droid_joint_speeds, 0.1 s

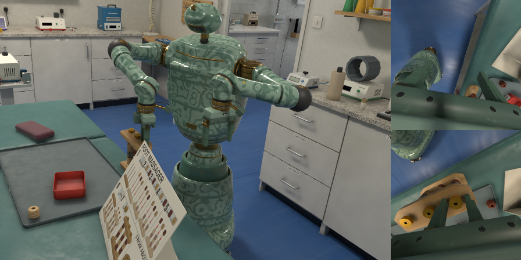R joints 114 3 -113 79 131 -84 132, 522 22 874, 1 0 -100, 59 81 0, 36. L joints 97 63 -75 113 135 -124 -19, 468 308 947, 0 0 -100, 92 -39 0, 95. Torso joints 237. Base. Camera 1546 873 1463, -79 -48 -37, -55 83 8

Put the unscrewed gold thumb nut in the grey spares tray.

[0.00, 0.00, 0.01, 0.01, 0.00, 0.00, 0.01, 0.68, 0.00, 0.00, 0.00, 0.01, 0.00, 0.00, 0.00, 0.14, 0.000, 0.000, 0.000, 0.00]
